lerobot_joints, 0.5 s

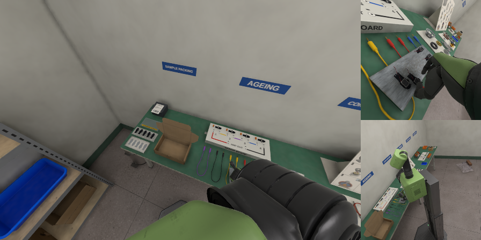R joints -37 33 93 -77 130, 101 -459 24, -2 2 -100, -44 -90 -1, 15, tips 17 26 107, 17 68 108, 6 43 74, -10 41 66. Torso joints 907. Base. Camera 119 -34 857, 57 -28 -77, -44 -90 0
{"j1.pos": -37.4, "j2.pos": 32.8, "j3.pos": 92.6, "j4.pos": -77.1, "j5.pos": 130.5, "grip.pos": 16, "thumb_x.pos": 17.4, "thumb_y.pos": 25.8, "thumb_z.pos": 107.2, "index_x.pos": 17.3, "index_y.pos": 68.4, "index_z.pos": 108.1, "middle_x.pos": 6.2, "middle_y.pos": 43.2, "middle_z.pos": 74.2, "ring_x.pos": -9.7, "ring_y.pos": 40.6, "ring_z.pos": 65.6, "t1.pos": 906.6, "forward.pos": 0.0, "left.pos": 0.0, "turn_left.pos": 0.0}

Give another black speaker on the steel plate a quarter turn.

{"j1.pos": -35.5, "j2.pos": 31.6, "j3.pos": 92.5, "j4.pos": -82.4, "j5.pos": 133.5, "grip.pos": 16, "thumb_x.pos": 17.4, "thumb_y.pos": 24.8, "thumb_z.pos": 106.1, "index_x.pos": 17.2, "index_y.pos": 68.6, "index_z.pos": 108.0, "middle_x.pos": 6.2, "middle_y.pos": 43.3, "middle_z.pos": 74.2, "ring_x.pos": -9.7, "ring_y.pos": 40.6, "ring_z.pos": 64.9, "t1.pos": 906.6, "forward.pos": 0.0, "left.pos": 0.0, "turn_left.pos": 0.0}
